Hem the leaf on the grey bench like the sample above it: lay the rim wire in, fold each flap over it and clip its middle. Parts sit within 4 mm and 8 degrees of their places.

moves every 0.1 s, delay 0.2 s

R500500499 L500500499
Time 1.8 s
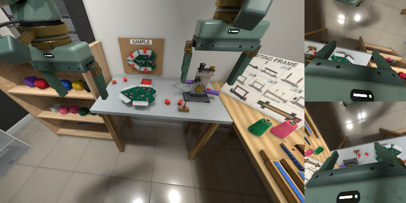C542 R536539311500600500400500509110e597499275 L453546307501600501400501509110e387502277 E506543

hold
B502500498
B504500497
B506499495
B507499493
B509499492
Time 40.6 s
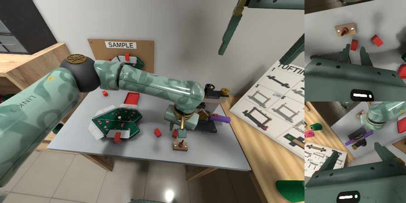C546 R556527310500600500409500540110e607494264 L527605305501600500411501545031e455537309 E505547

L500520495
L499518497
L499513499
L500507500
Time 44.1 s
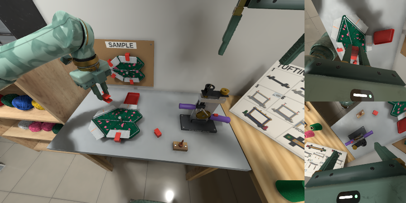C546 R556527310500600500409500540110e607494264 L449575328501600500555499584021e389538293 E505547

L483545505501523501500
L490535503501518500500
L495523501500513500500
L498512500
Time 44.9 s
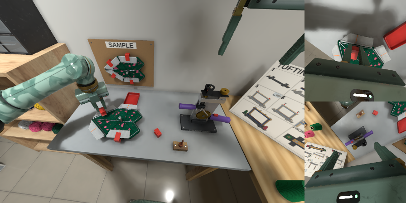C546 R556527310500600500409500540110e607494264 L439598332501600500585499553021e385559285 E505547

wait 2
L494499509502500501500
L488498519504499503500
L485498523507499504500
L485499523510500506500
L486502522513500508500
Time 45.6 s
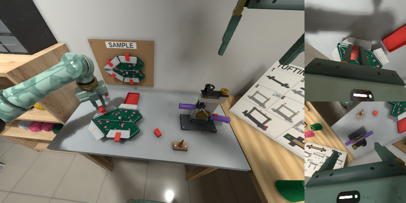C546 R556527310500600500409500540110e607494264 L437598335499600502585500553021e385559286 E505547

L487505521516500510500
L490509516517500510500e501518493
L493512511516500510500
L497514505516500510500
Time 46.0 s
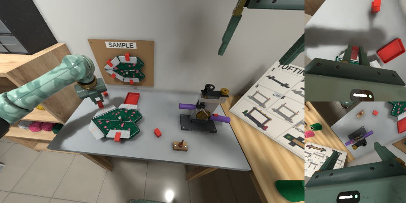C546 R556527310500600500409500540110e607494264 L431599345488597520584499554021e386562285 E505547

L500513499514500509500
L503510495509500505500
L505508493
L506505490
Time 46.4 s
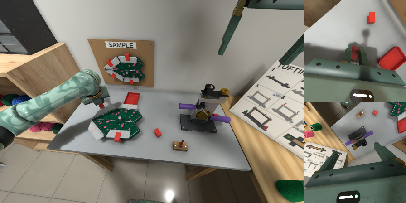C546 R556527310500600500409500540110e607494264 L429605348475588540584499554021e386570282 E505547

L507500489
L504491492
L502484496
L503482495
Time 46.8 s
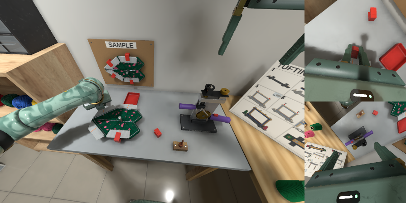C546 R556527310500600500409500540110e607494264 L431607344474586543584499554021e386571281 E505547

L505486492
L507491489
L507496488
L506500490
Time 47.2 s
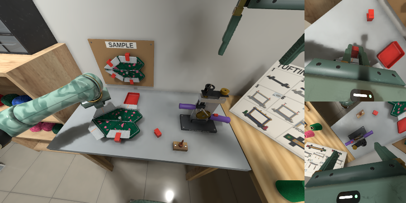C546 R556527310500600500409500540110e607494264 L433600342474586543584499554021e385568282 E505547

L505504492
L504507494
L502508497
L501507499498500499500
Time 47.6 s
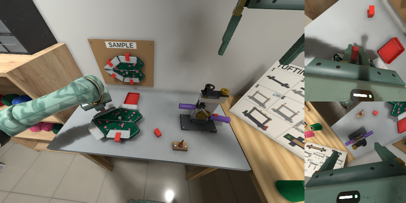C546 R556527310500600500409500540110e607494264 L435600338474586543584499554021e386567283 E505547

L500506500496500498500
L499506500493500495500
L499506500490500493500
L499505500488500493500
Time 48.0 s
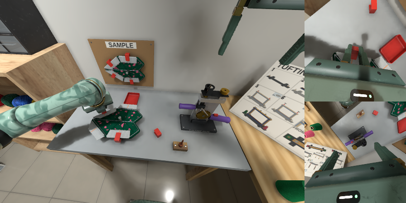C546 R556527310500600500409500540110e607494264 L436603337475588540584499554021e386568283 E505547

L500505499488500493500
L500505499488500492500
L500505499487500492500
L500505499487500492500
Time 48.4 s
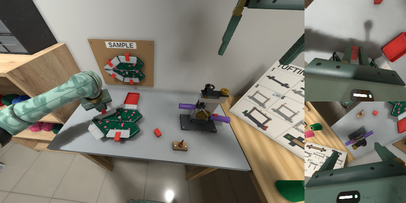C546 R556527310500600500409500540110e607494264 L436605337485596525584499554021e385567283 E505547

L501504498489501493500
L501503497491500495500
L501503497493500496500
L502502496
